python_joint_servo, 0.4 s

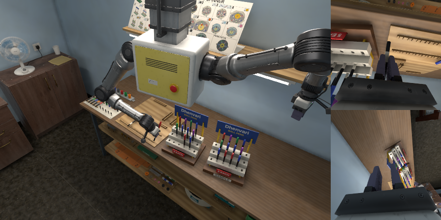R joints 38 137 -77 128 107 -48 -82, 130 -591 533, 0 0 -100, -94 33 0, 24. L joints -11 41 -86 114 -33 -67 84, 53 137 128, 38 -11 -92, 24 97 -2, 8. Torso joints 655. Base. Camera -807 -414 1171, 68 37 -63, 48 -88 -1
right.servo_j([0.655, 2.386, -1.352, 2.227, 1.865, -0.837, -1.434])
right.gripper.move(0.024)
left.servo_j([-0.184, 0.717, -1.496, 1.984, -0.569, -1.170, 1.465])
left.gripper.move(0.008)
torso.move(0.655)
base.move(0.000, 0.000, 0.000)

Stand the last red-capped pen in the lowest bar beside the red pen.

right.servo_j([0.655, 2.387, -1.351, 2.227, 1.867, -0.839, -1.435])
left.servo_j([-0.242, 0.493, -1.562, 1.814, -1.015, -1.246, 1.590])
left.gripper.move(0.006)
